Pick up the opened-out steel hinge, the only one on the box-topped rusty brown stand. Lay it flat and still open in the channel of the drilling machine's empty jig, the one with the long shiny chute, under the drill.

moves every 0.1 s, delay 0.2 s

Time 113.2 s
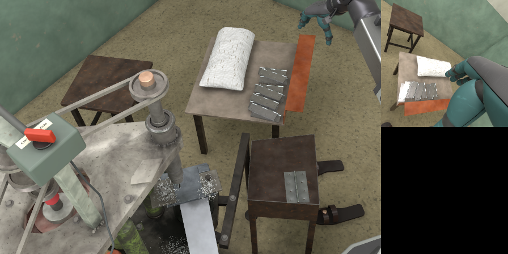C551 R562754539501600500438501578093t515490622i521603619m504605623r487605619l472601598e587712497

hold
R499505497499499499500
R498513492498498499500
R496524485497497498500
R495532479496496497500
R494536475496496496500
R493536471496495496500
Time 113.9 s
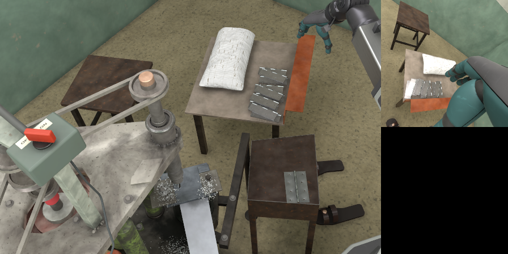C551 R561762534503600497435505576093t515490622i521603619m504605623r487605619l472601598e586716495

R493533468497494497500
R493530466498493498500
R491528463498493499500
R491525462499493499500
R492524463499493499500
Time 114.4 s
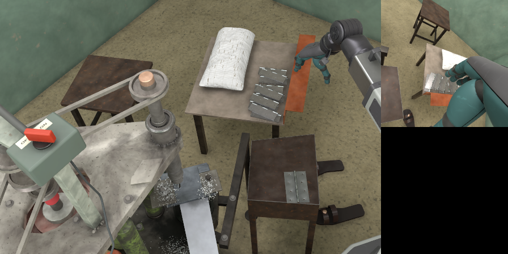C551 R557781516510599492428512568093t515490622i521603619m504605623r487605619l472601598e583731483

R492524463499493499500
R493521469499494500500
R494516477499495500500
R496509488
R498503496499499500500
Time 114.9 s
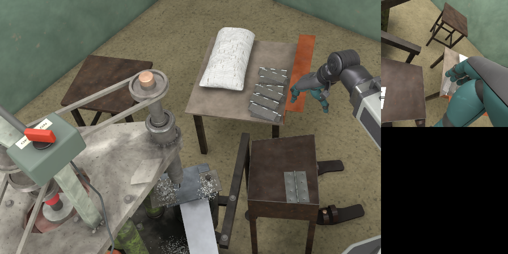C551 R553793497512599493420514558093t515490622i521603619m504605623r487605619l472601598e581742466

hold
hold
hold
Ri499500500m500493501r500498501
Ri497500500m500469498r500479503l500492504
Ri495500500m501450485r500454495l502470507
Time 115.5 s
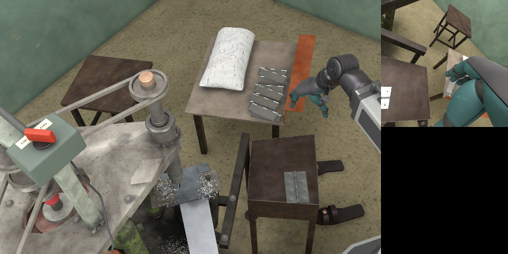C551 R553794495512599492419514557093t515490622i521603619m504605623r487605619l472601598e581743463

Rm502447472r503437471l507443492
Rm502466472r504453462l509444472
Ri499500500r503477470l509467471
Rm501494492r501493486l504488479
Rm500496493r500498496
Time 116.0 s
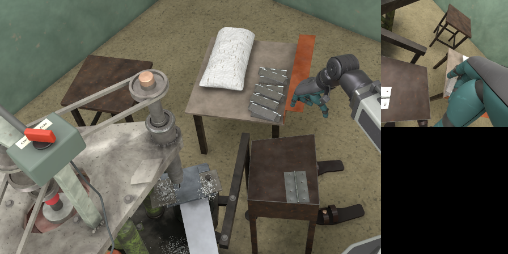C551 R553794495512599492419514557067t515490622i516603619m506541596r490536591l480539586e581743463

R499502500t500502500i500498501r500498493l501499495
R497508498498497502500t500506500i499495501
R494515495497494504500t500509500i499493502
R490524493495491506500t500510500i500491502
R486531492493489508500t500509499i500492502l501500500
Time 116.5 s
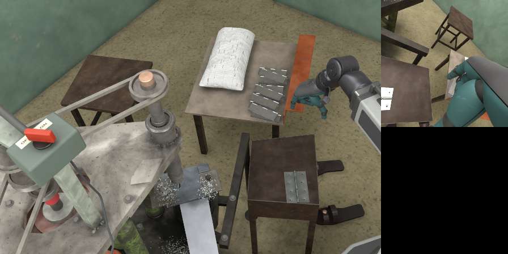C551 R552797494510599491417514554058t515494622i515599620m506536587r491532579l481533571e581745464

R485534491491488508500t500510492i500492497
R485535490490487508500t500511487i500491491
R485538488490486508500t500509487i500490486
R487540486490486507500t501509491i501491487
R491542484491488506500t501509494i501491492
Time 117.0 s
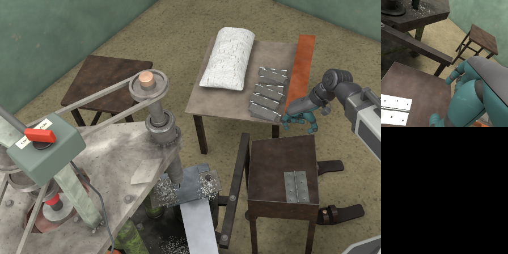C551 R544815488500597477406508532034t515512612i515585616m506536587r491532579l482533570e580760470

R494543482492489505500t502510497i502490497
R498543479493491504500t501510498i501491499
R501540479494493502500t501504499
R504539478495494502500t500501499i501495499
R505536479496495501500t500500499i501496500
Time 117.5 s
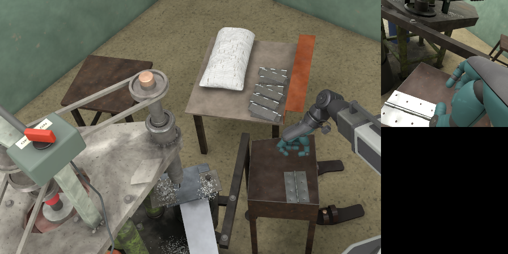C551 R540838477497592462401502511012t517526604i517570605m506536587r491532579l482533570e578783475

R505528483497497500500t500502500
R504519489498498500500t500503500
R502509495t500502500i500497499m500500499
R500502499500500500500t501506498i501492496m500499497r501499496l501499497
Rt500501500i499500500m500501500r500499499l501500500
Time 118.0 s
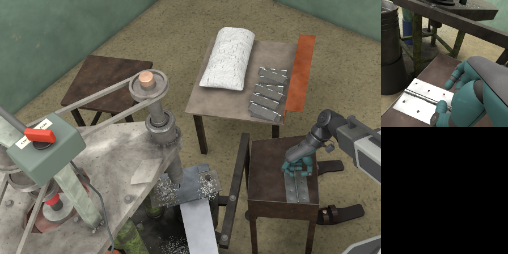C551 R542853467499590456400500504007t517528604i518566605m506536587r491532579l482533570e579799471

Ri499503501m500501501l500500501
Rr500500501
hold
R500504498
R499510495
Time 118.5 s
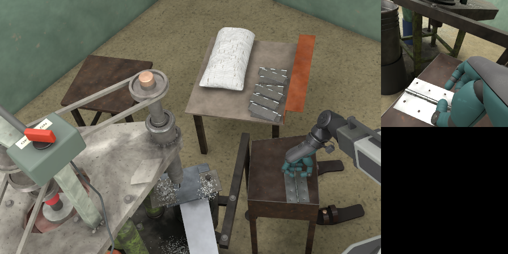C551 R542853467499590456400500504006t517530604i518565605m506537587r491531578l482532570e579799471

R498515494
R499517494
R499515497
R499511499
R500508500
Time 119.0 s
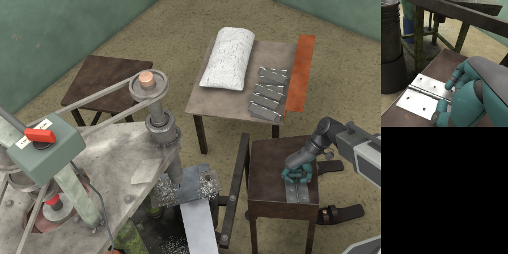C551 R542859465499590456400500504006t517530604i518565605m506537587r491531578l482532570e579804469

R500507500
R500505500
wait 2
R500501501t500502501i500499501
R500500501t500505500i501496500
hold
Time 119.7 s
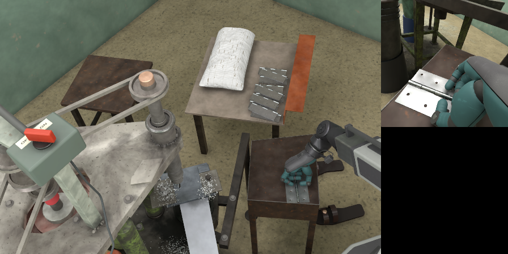C551 R542862464498590456400500504006t518530603i518565604m506537587r491531578l482532570e578807468

R500501500i501496499
R500501500t500502500i500496499
R500501500i500496499
Rt499502501i500496500
Rt500503501i501496500
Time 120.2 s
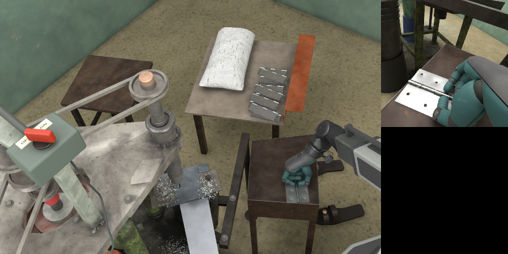C551 R542863464499590456400500504000t518535603i519559603m506537587r491531578l482532570e578807469

Rt500504501i501496499
Ri500500499
Rt499503500
R500502500t499500499i500497498r500500499
Rt500504497i501492496m500498497r500499496l501500498
Rt501509494i503488493m500498496l502499496
Rt501512492i503487491m500498496r500499496
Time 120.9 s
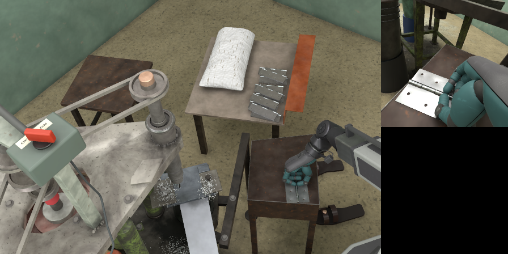C551 R542863464499590456400500504000t518539603i519556603m506537586r491531578l482532570e578807468

R500501501t501513492i503487491m500498496r500499496l502500496
Rm500498496r500499496l501500496
R500500500m500499496r500499496l501499496
Rm500499496r500499496l501499496
Rt501511493i503489492m500499496r500499496l501500496
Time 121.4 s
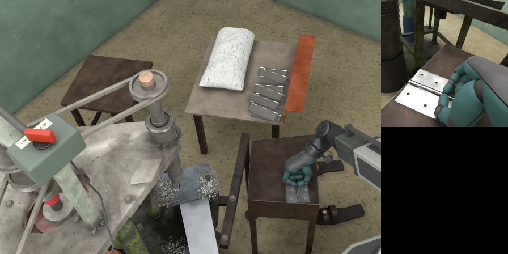C551 R542862464499590456400500504000t518539604i519555603m506533580r492530572l483531563e578807469

Rt500507495i502492495m500499496r500499496
Rt500506496i501494496m500499496r500499496l500500498
Rm500499496r500500496l500500498
R500499501m501500497
Ri502493496m500500497r500500497
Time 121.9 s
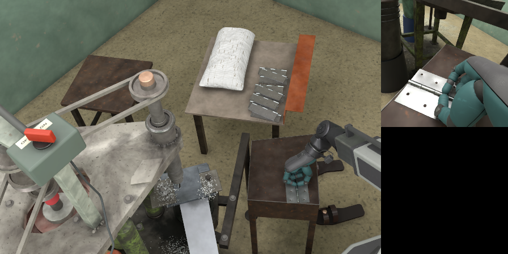C551 R542862464499590456400500504000t518538604i520554603m506532574r492528567l483530558e578807468

R500499500i502494496m500501498r500501497
R500498500i501494496
R500496501t501507496
R499495501
R497491500500499501500t501506497i500495497
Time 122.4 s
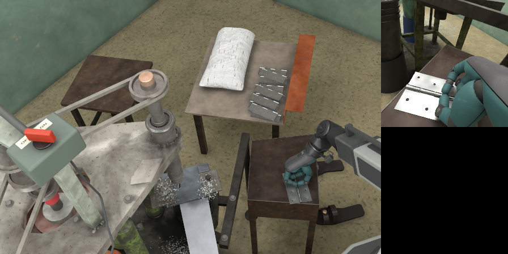C551 R542862464499590456400500504000t518540603i521551601m507533570r492529564l483531556e578807468

R494486500t501508496i501494496
R490478500500498500500t501509495i501493495
R486471499499497500500t502511494i501492494
R483469499499496500500t502512493i502491494
R483470499500496500500t502510494i502492494m500499499r500500498l500501499
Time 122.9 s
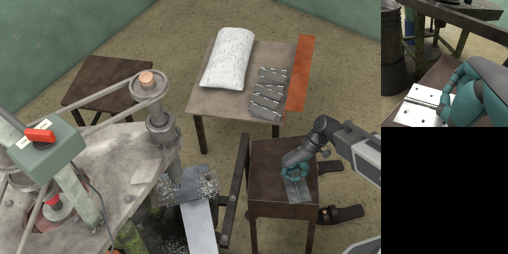C551 R538853464499590457400500501000t517541603i520551601m507533570r492529564l483531556e576801468

R487477500500497500500t501505497i501496497m500499497r500499497l500500498
R491485499t500499500i500501500m500499498
R495493500m500501502r499501500l501500503
Rm500501506r499501503l501500506
Rm500501507r499501505l501500507
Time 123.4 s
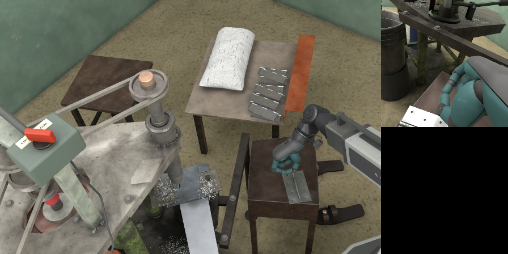C551 R531841463502590457400500496000t517541603i520552601m507532568r492528562l483531554e569789469

Rm500501506r500501504l501500506
R501502501l500500502
R506509501500499500500t501498500i500503500m500501503r500500503l500501504
R512517501500497500500t500493501i498509502m500500506r499500503l500501505
R517524502500497500500t500491501i498513503m499503508r499502505
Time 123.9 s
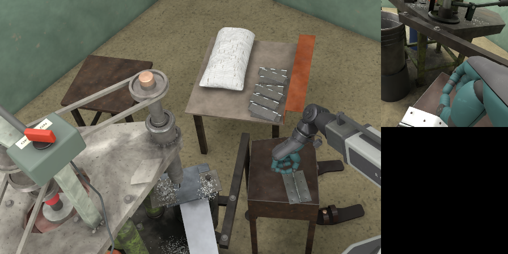C551 R532841464502590456400500496000t517540603i520553602m507533577r492530569l483531561e569789469

R519529502500497500500t500491502m499503508r499502505l500500502
R517529501500497500500t500495500m500501503r500501503l500500502
R513525501m500501502r500500502l500501502
R507518501500499499500t500500499r500500502l500501505
R502512501
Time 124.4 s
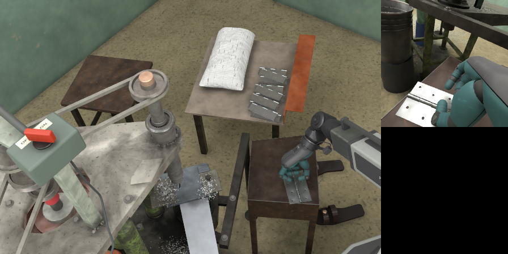C551 R541855464504590456400499491006t517529604i518566604m506536586r491531576l482531566e575800471

R500509501500499500500
R500509501
R500509501
R500508500
R500505500
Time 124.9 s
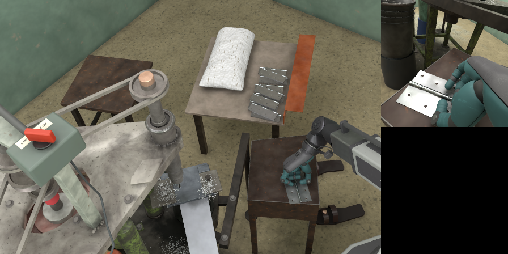C551 R542862464504590456401500489006t517530604i518566604m506537586r491532578l482532570e575807472

Rt500502500i500499500
Rt500505499i500495499m500498497r500499496l500500498
Rt501509498i501491497m500498496l501499496
Rm500498496r500499496
R499500500t500506499i501495499m500498496r500499496l502500496
R499499500t499502501i500499501m500498496r500499496l501500496
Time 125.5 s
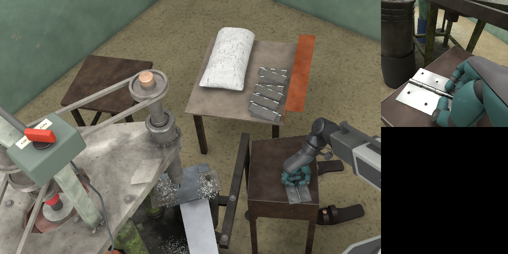C551 R542863464504590456401500489000t518534601i519561602m506535584r491531576l482531567e575808472

Rm500499496r500499496
Rt500502500i500498500m500499496r500499496l500500497
R500501501t500501501i500499501m500500497r500499496
Rm500500498l501500500
Rt499501500i500499500r500500497
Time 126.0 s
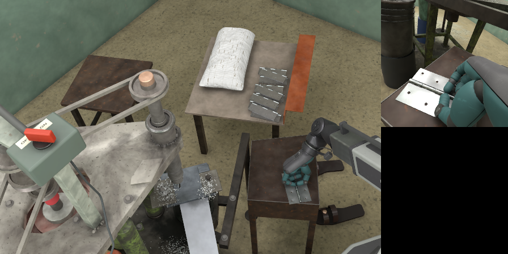C551 R542863464504590456401500489000t518540602i519557602m507533577r492529570l483531561e575808472

Rt499502500i500498499
Ri500497499m500500499
Rt500503499m500500497r500500497l500500499
Rt500505498i501495498
R500502500t500506497i501494497m500500499
Rt500507497i501493496m500500501l501500501
Rt500508496i502492495l501500502
Rt500509496
Rt500509495i502491494
R500501500
Rt500510494i500490493m500500499r500500497l501500500
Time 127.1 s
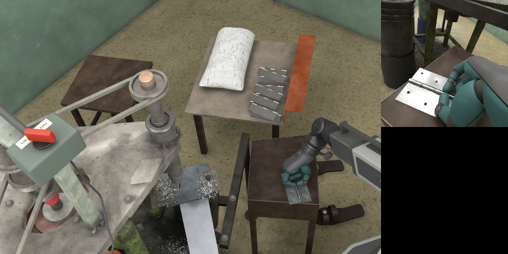C551 R542863464504590456401500489000t519541603i521557603m507533574r492529567l483531559e575808472

hold
Rt501512493i500489493m500500498l500500499
R500501501
Rt503513492i503488492m500500498r500500497
hold
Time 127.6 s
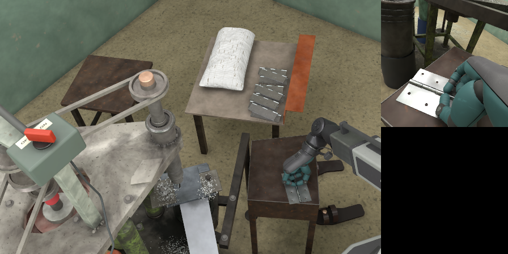C551 R542862464504590456401500489000t517541603i519557603m507533573r492529566l483531558e575808472

hold
R500500500t502513492m500500498l501500499
R500499500
R500498501t502511493i502489493r499500498
R500497501t502507496i502493495
R499495500t501505496i501494496
R496490500
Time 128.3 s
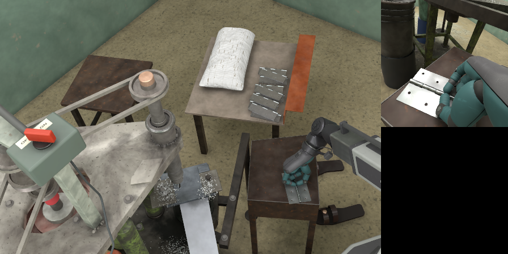C551 R542862464504590456401500489000t518541604i520557604m507533570r492529564l483531556e575808472

R493484500
R488475500500499500500t501506496
R483468499500498500500t501508495i501494496
R480465498499498500500t501509494i501493495
R481467499499498500500t501510493i501491494
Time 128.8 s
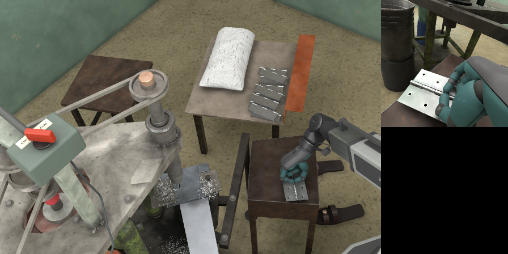C551 R539855464505590457401500489000t518540604i520556603m507533570r492529564l483531556e573801472

R485475499t502512492i502490493
R490484500t502513491i502489493
R495491500i503489492
Rt502514490i502488492
hold
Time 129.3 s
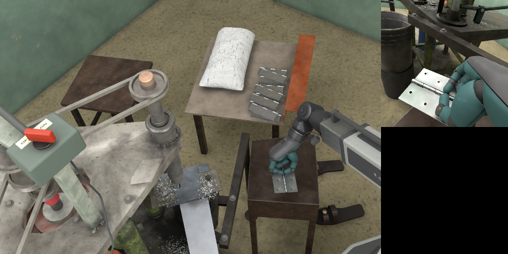C551 R530840463506590457401500486000t518540604i519556603m507533570r492529564l483531556e565789472

R500500501
hold
hold
R496493500500499500500
R491485500
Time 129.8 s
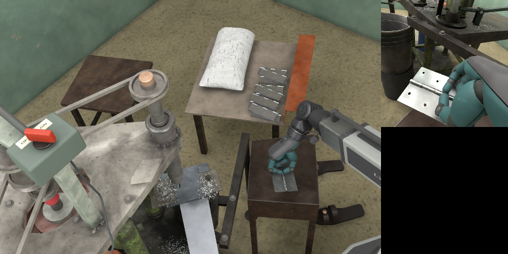C551 R529839463506590456401500486000t518540604i520556603m507533570r492529564l483531556e565788472

R485476499500499500500
R480468499
R477462499500499501500
R475458499
R474456498499499500500t502515489i501489493
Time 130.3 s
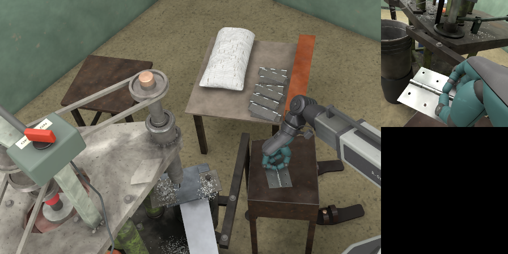C551 R523829463507590457401500484000t518540604i520556603m507533570r492529564l483531556e559780472

R474456498499499500500
R472458499
R471459498
R467462498
R463467498
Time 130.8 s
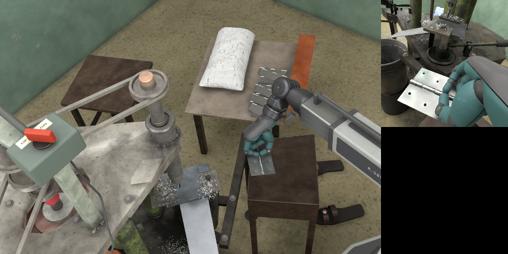C551 R509806462508590457402500483000t518540604i520556603m507533570r492529564l483531556e546761472

R459474498500499501500
R455480497500498501500
R453487496
R451492497499499500500
R455497497499499500500
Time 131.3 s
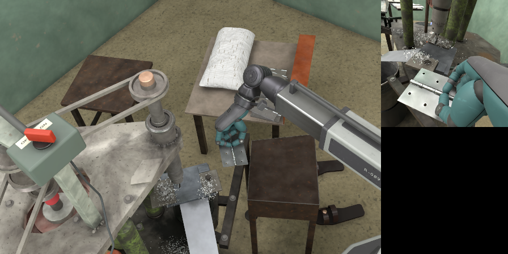C551 R488789460508590457402500481000t518540604i520556604m507533570r492529564l483531556e527747472

R461501497500499501500
R471502498
R482501500500500501500
R492500501
hold
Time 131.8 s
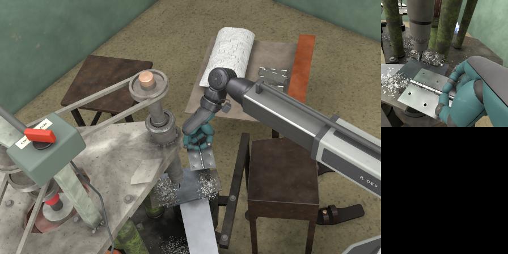C551 R465788458510590457402500479000t518541604i520556604m507533570r492529564l483531556e505745473

hold
hold
Rt503515488
hold
hold
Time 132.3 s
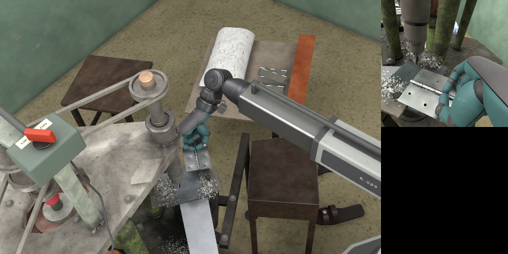C551 R463788458509590457402500479000t518541604i520556604m507533570r492529564l483531556e503746473

R501499501
hold
R501499501
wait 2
R493503497500498500500
R484506493500496500500
R478509491500495500500
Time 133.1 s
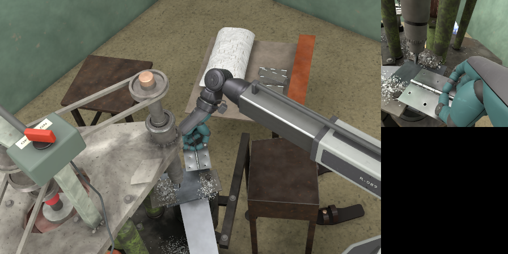C551 R463788458509590457402500479000t518541604i520556604m507533570r492529564l483531556e504746473

R477511490500495500500
R482513492500497500500
R490513495500499500500
R497512497500499500500
R500510498
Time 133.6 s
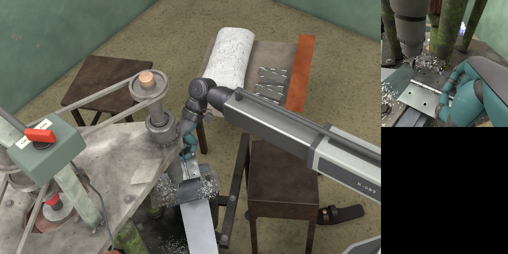C551 R452794453513590458404500471000t518541604i520556604m507533570r492529564l483531556e492750471

R502508495500501500500
R503505490
R504502486500501500500
R504500485500502500500
R504500484
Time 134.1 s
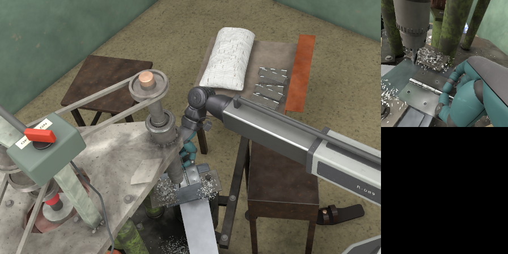C551 R452799450513590458404501471000t519541604i520556604m507533570r492529564l483531556e491755468

R504500484500501500500
R504500485
R504500485500501500500
R504500486
R503500487
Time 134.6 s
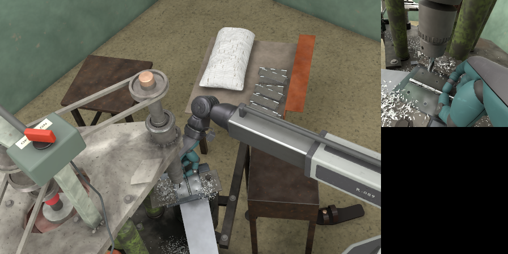C551 R454799441512590458404501474000t519541604i520556604m507533570r492529564l483531556e494755459

R502500493
R501500498t503515487i502489493
hold
hold
Rt502512491i502492495l500500501
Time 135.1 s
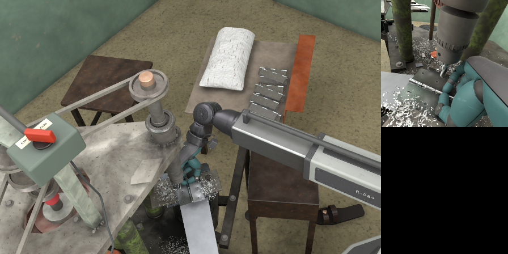C551 R455799436512590458403501474000t518541604i519556604m507533570r492529564l483531556e496755454

R500499501t501504498i501497499r500500499l500500501
R500498501t500499500i500501500r501500500l501500500
Rr501500500l501500500
R501497501i499502500r499500500
R501495501t500498500m500500501r499500501l500500501
R501491505t499494501i499505501m500502505r499501505l500500505
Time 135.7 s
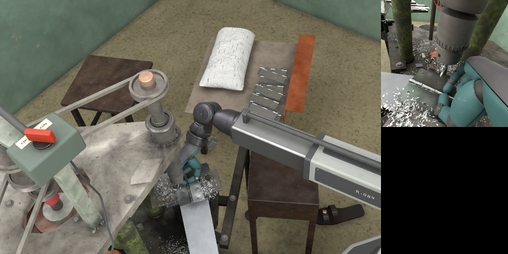C551 R455799436512590458403501474000t519540604i519557604m507533570r493529564l483531556e496755454

R502487509t499490500i499507501m500501510r500501505l500499507
R508483515501501501500t499491501i499507501m500502512l500501507
R516480519502502501500t500495501r499502507
R522479522503502501500t500498500m499502504r499501507l500501503
R526481522504501501500m499501503r499501506l500501502
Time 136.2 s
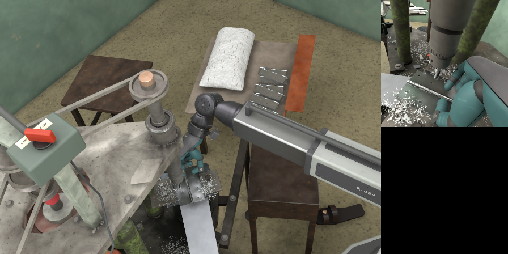C551 R457792441511591459403500475005t518530604i518565605m507534581r492530570l482530563e497750457

R527482522504501501500m500501503l500501506
R525483521504502500500
R519487516503501500500m500501502
R513492511502500500500
R506496506501500500500
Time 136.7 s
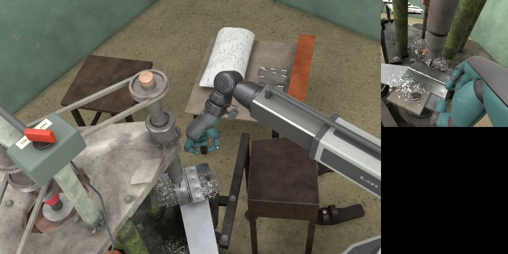C551 R470782452508593465402500479007t518529604i518566605m507536586r491531578l482532569e511740463

hold
hold
hold
hold
hold
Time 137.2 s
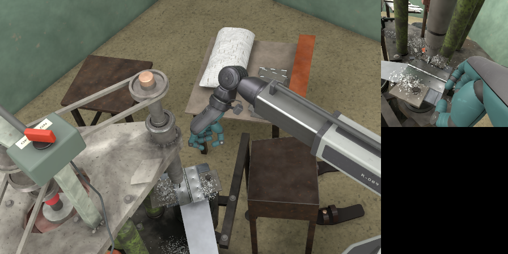C551 R473781454508594467402500479007t518529604i518567605m506536587r491531578l482532570e514737464

hold
hold
hold
hold
hold
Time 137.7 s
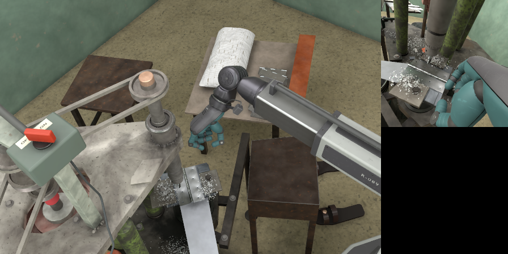C551 R473781454508594467402500479007t518529604i518567605m506536587r491531578l482532570e514737464

done
